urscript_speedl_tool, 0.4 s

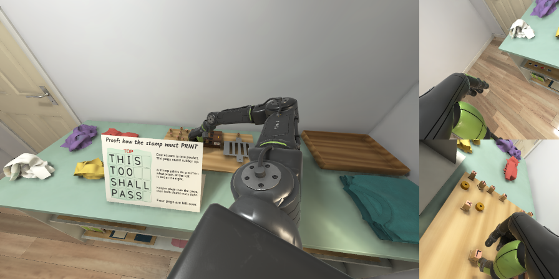R -75 549 583, 1 100 0, -96 1 28, 10, tips 15 29 124, 15 65 126, 7 43 74, -10 40 66, -22 39 60. L -570 245 -69, 0 100 0, 87 0 -50, 96, tips 15 12 123, 21 -106 124, 4 -106 125, -13 -107 122, -28 -104 102. Base. Head -60 40. Camera 619, 0 65 76, 100 0 0

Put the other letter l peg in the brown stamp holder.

speedl(in_tool([0.001, 0.001, 0.002, 0.00, 0.00, -0.30]), a=5) # right
rq_move(226) # right
set_thumb([0.000, 0.000, 0.000]) # right
set_index([0.000, 0.000, 0.000]) # right
set_middle([0.000, 0.000, 0.000]) # right
set_ring([0.000, 0.000, 0.000]) # right
set_little([0.000, 0.000, 0.000]) # right
speedl(in_tool([0.000, 0.000, 0.000, 0.00, 0.00, 0.00]), a=5) # left
rq_move(0) # left
set_thumb([0.000, 0.000, 0.000]) # left
set_index([0.000, 0.000, 0.000]) # left
set_middle([0.000, 0.000, 0.000]) # left
set_ring([0.000, 0.000, 0.000]) # left
set_little([0.000, 0.000, 0.000]) # left
set_base([0.000, 0.000, 0.000])
set_head([0.00, 0.00])
